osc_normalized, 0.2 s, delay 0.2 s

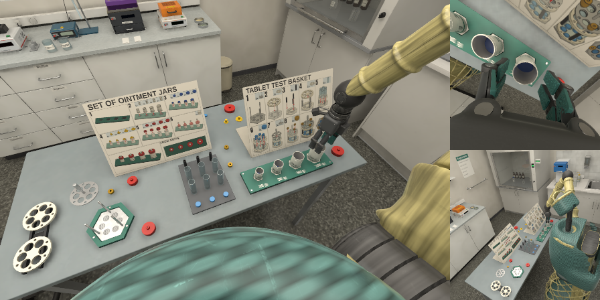R 486 -566 991, -1 0 -100, 28 -96 0, 68. Base. Head -20 51. Camera 121 -26 1602, 59 -21 -78, -34 -94 0

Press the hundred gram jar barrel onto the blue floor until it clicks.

[0.002, 0.000, -0.067, 0.000, 0.000, 0.000, -0.22, 0.000, 0.000, 0.000, 0.000, 0.000]
